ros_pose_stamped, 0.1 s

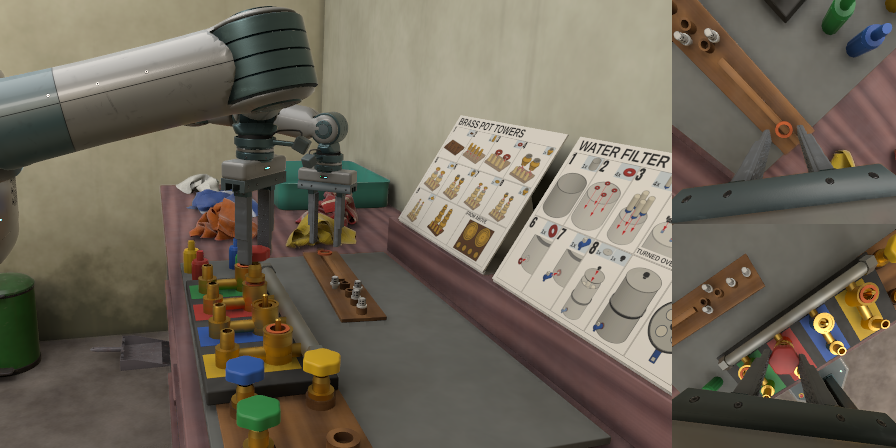R 517 -30 958, 0 0 -100, -69 -73 0, 50. L 735 278 884, 0 0 -100, -79 61 0, 48. Base. Camera 344 -1045 1277, 29 92 -25, 96 -29 4
right_pose: {position: {x: 0.5168, y: -0.0297, z: 0.9575}, orientation: {x: 0.929, y: -0.370, z: 0.001, w: 0.001}}
right_gripper: {position: 0.0500}
left_pose: {position: {x: 0.7352, y: 0.2780, z: 0.8844}, orientation: {x: 0.440, y: -0.898, z: 0.000, w: 0.001}}
left_gripper: {position: 0.0483}
base: {forward: 0.0000, left: 0.0000, turn_left: 0.000}

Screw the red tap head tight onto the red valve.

right_pose: {position: {x: 0.5167, y: -0.0311, z: 0.9558}, orientation: {x: 0.766, y: -0.643, z: -0.001, w: -0.002}}
right_gripper: {position: 0.0401}
left_pose: {position: {x: 0.7353, y: 0.2780, z: 0.8845}, orientation: {x: 0.440, y: -0.898, z: 0.000, w: 0.001}}
base: {forward: 0.0001, left: 0.0000, turn_left: 0.000}
